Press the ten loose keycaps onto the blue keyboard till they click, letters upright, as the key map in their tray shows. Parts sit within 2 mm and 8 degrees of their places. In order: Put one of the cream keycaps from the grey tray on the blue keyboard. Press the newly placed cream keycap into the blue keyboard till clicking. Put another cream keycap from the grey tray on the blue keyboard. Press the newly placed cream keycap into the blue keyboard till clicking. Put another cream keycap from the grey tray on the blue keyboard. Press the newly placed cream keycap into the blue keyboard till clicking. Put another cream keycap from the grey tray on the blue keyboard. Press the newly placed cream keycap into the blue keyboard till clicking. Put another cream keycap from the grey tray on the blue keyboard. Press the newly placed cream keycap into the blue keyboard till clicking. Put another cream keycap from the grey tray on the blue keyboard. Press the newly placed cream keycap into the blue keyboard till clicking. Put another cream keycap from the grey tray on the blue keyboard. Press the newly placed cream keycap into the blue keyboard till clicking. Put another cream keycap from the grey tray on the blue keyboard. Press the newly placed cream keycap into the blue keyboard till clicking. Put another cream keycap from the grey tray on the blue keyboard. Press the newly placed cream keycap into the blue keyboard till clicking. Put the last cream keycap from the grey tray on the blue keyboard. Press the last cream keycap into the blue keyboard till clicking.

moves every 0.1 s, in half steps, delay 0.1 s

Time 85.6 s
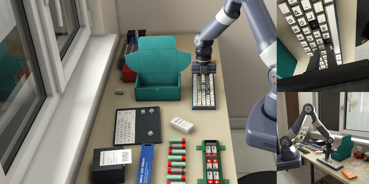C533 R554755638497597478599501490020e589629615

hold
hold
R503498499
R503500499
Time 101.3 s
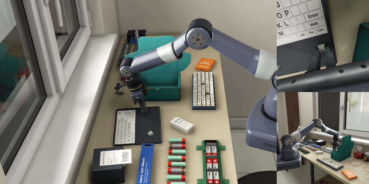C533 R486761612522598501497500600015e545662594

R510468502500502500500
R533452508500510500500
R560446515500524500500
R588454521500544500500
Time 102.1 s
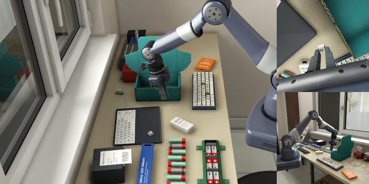C533 R516748619518598489555500584015e566638600

R609498527500578500500
R609498527498578499500
R609498529498576499500
R605500527501576498500
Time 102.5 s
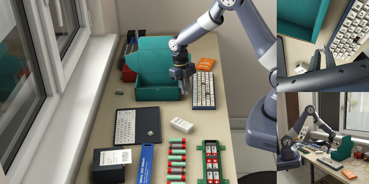C533 R539748625508598480592501540015e581628605

R599504527501574498500
R579512522500560500500
R560518517500542500500
R537518509501524498500
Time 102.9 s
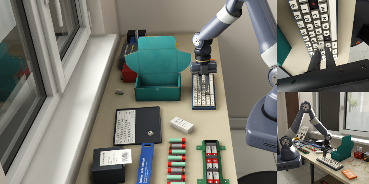C533 R555750630499598478600500497015e590624608

R516514504
R504508501
hold
R500500500500500500500
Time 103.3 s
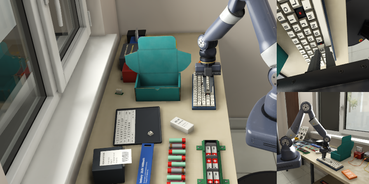C533 R559753631498598478600500491015e592625610

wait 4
R500500500
hold
hold
hold
R500504500
R500510500500502500500
R500512500
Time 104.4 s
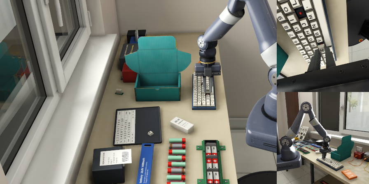C533 R558754631498598478600499490015e591626611

R501510498
hold
R502502501499500502505
R502500501
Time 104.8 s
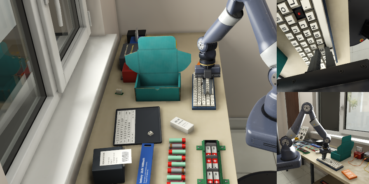C533 R558756631498598478599499490015e590626612

hold
hold
hold
R500496500
R500494500
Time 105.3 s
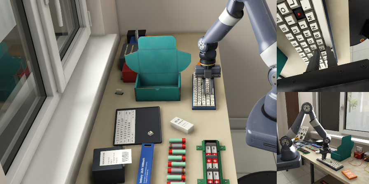C533 R558756631498597478599500490020e590626612

hold
R503498499
hold
hold
R500500500500500500480
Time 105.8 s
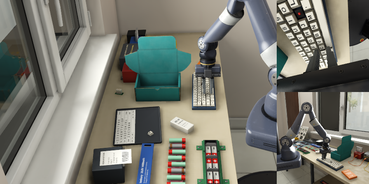C533 R558755631498597478599500490020e590626612

hold
hold
hold
hold
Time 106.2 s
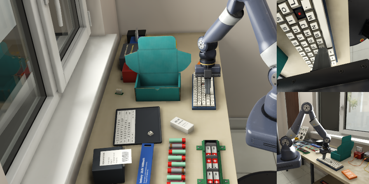C533 R558755631498597478599500490000e590626612

R503504499
R503508499
R502510501
R502514501
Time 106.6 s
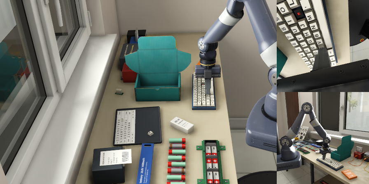C533 R558756631498597478599500490000e590626612

R500518500
R500522500
hold
hold
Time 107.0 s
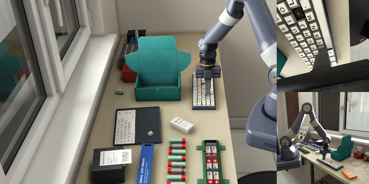C533 R558756631497597478599500490000e590627613

R502508501
R499492497503500499500
R480470480504496499500
R455452460509490499523
R434464442515480499500
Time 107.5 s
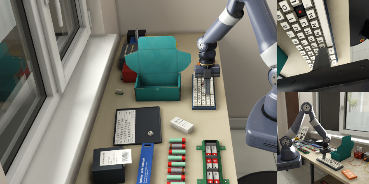C533 R555752628498598480600500492000e590624606

R420484433519472500500
R414496431521470501500
R412500432522468504500
R409500429524466504500
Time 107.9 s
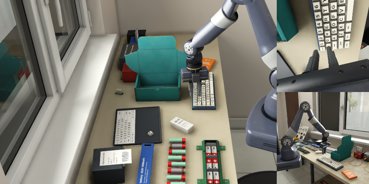C533 R540749616501600493600500509023e585623596

R407500428525466507500
R406498430523466508500
R408498431522466510500
R408498426521466512500
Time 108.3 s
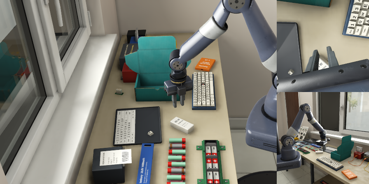C533 R518749598496599512593499537023e573627581

R409498423521466512500
R414504426521468514500
R419512428518468515500
R437524443515474512500
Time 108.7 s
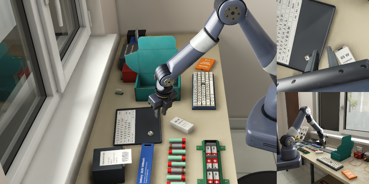C533 R500749584484596524583499556023e567631572

R457530461509482510500
R478526479504490506500
R492518493501496503500
hold
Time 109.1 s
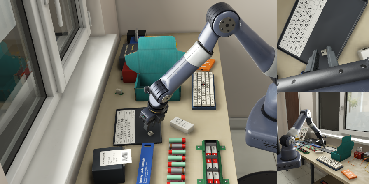C533 R490755574474592529574499568023e560638565

hold
hold
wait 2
R503498503
hold
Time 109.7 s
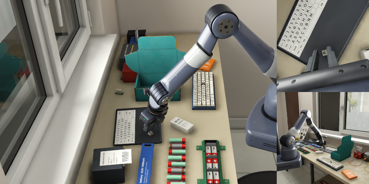C533 R490756574474592529573500568023e560638565

R504498501
hold
hold
R502508501
R503518503
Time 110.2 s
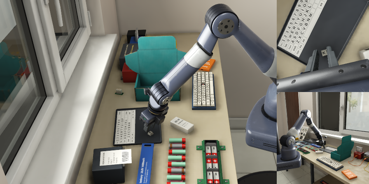C533 R490757574474592529573500568023e560638565

R503518503
R501514503499498502500
R502508501
R502504501
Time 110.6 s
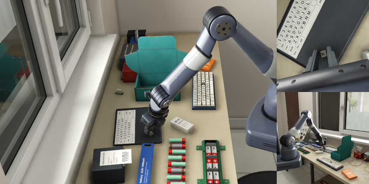C533 R490760574473592529573500568023e558640565

hold
hold
R502498501500500500489
hold
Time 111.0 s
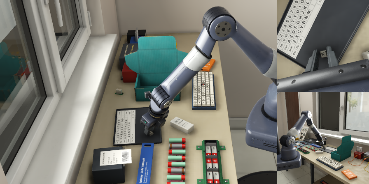C533 R490760574473592528573500568019e558640565

hold
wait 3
R502490501
R504480501
R507466509
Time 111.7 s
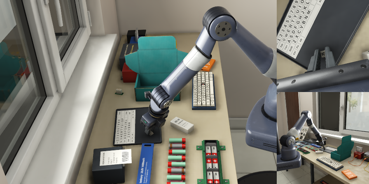C533 R490760574473592529573500568015e558640565

R515458518500496500500
R527458531500492500500
R536466543500490500500
R538476548500490500500
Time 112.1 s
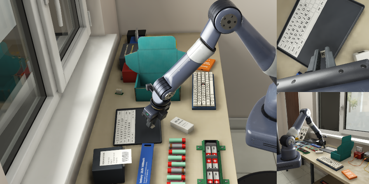C533 R494751579472592527570500571015e566632570

R541484551500488500500
R543490552500488500500
R543494552500488500500
R543496552500488500500
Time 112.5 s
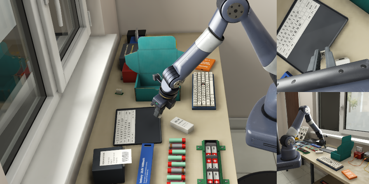C533 R502748590469592525564500577015e573627576

R541498551501488498500
R541498551501488498500
R542500549500488500500
R544500550500488500500
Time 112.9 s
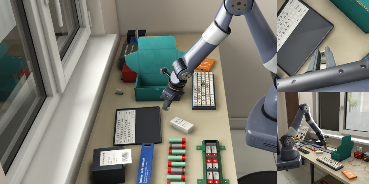C533 R510748600468592522557500582015e577625581

R543498552500488500500
R541498551500488500500
R542500549500488500500
R544500548500488500500
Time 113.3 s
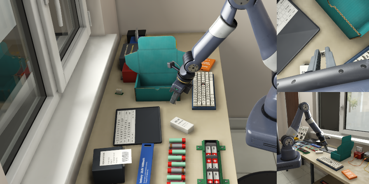C533 R519748611466592519549500587015e582622587

R543498547502490501500
R543498547502490501500
R544498548501488498500
R542498554500490500500
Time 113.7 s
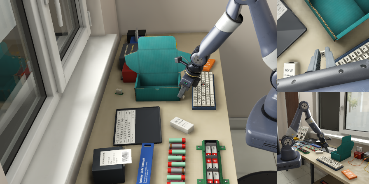C533 R528748621464592517542500591015e587621593

R541500557500490500500
R543500558500490500500
R543500558500488500500
R542500555500486500500
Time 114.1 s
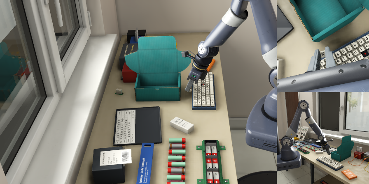C533 R537748633463592514536501593015e592621600

R542500554503486499500
R541500551503486499500
R542502549500484500500
R541506547500484500500
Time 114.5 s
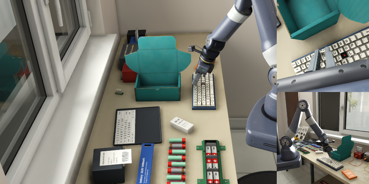C533 R545748645462592510526500597015e597621607

R536510541500484500500
R529516532500488500500
R522518523500490500500
R511516510
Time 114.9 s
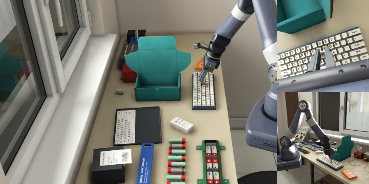C533 R553750654461592506515500599015e600624615

R505510504500496500500
R502504501
hold
hold
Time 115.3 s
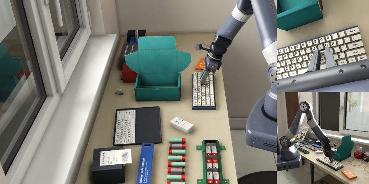C533 R555753655460592504511501599015e600625618

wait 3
R499500497
hold
R499500497
hold
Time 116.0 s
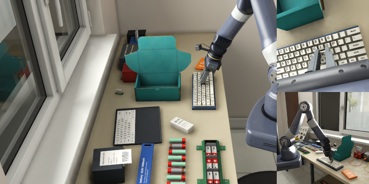C533 R554753655460592504511500599015e599625617

hold
R502504501
R502510501503500499500
R502510501
R501508498
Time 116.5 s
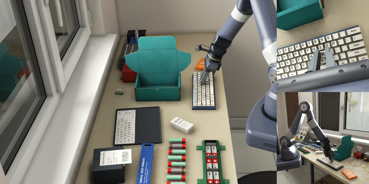C533 R554754655461592505511500599015e599626618

R500504500
R500502500500500500504
hold
hold
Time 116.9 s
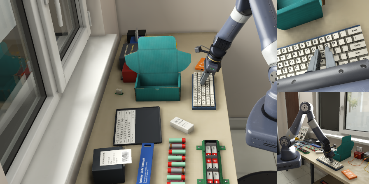C533 R554755655461592505511499599017e598627619

hold
hold
R500496500
R500492500
hold
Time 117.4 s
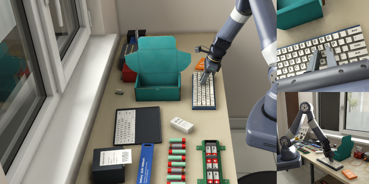C533 R554755655461592505511499599019e598627619

hold
hold
R501500498500500500481
hold
hold
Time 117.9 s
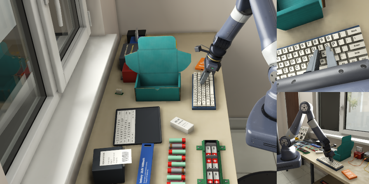C533 R554755655461592505511499599011e598626618

hold
hold
hold
R502502501
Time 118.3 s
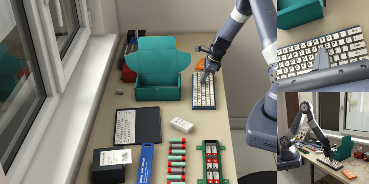C533 R554755655461592505511499599000e598626618

R502508501
R502510501
R500512500
R500516500
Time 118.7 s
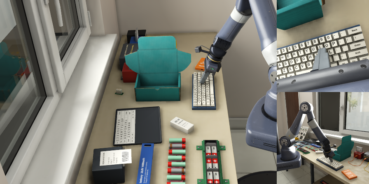C533 R554756655461592505511499599000e598627619

R500520500
R500522500
hold
hold
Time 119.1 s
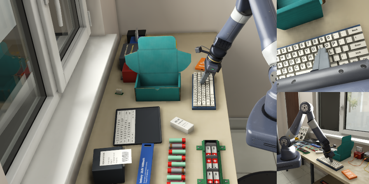C533 R554756655460592505511499599000e598627619

R500510500
R500492500499500497540
R500458500500500500540
R499420497500500500540
R500400489500500500540
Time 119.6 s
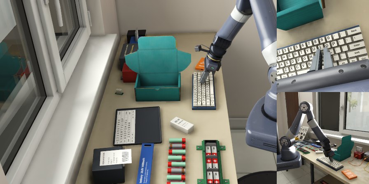C533 R554752655461592505511500599012e600625616

R497398480500500500540
R489416460500500500540
R481438440500500500540
R481468434500500500540
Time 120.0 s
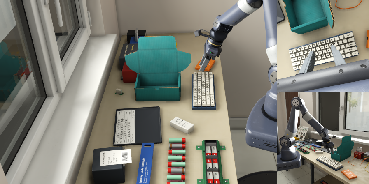C533 R552730648461592505512499599053e610614596

R485490441500500500540
R489502460500500500540
R495504479500500500535
R499504491
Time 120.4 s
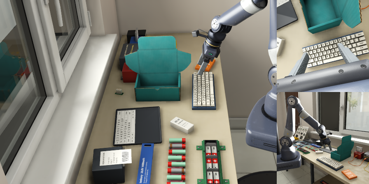C533 R549728638461592506512499599084e611613591

hold
hold
hold
hold
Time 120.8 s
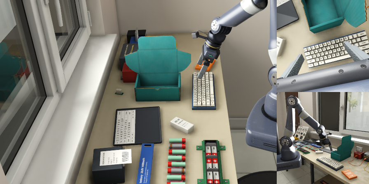C533 R549728637461592505512499599110e611613590

hold
hold
R501500503
hold
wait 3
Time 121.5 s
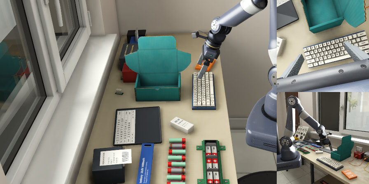C533 R549728637461592505512499599110e611613591

hold
hold
hold
hold
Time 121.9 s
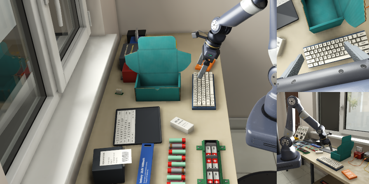C533 R549728637461592505512499599110e611613591

hold
hold
hold
hold
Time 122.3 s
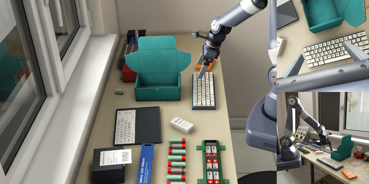C533 R549728637461592505512499599110e611613591

done
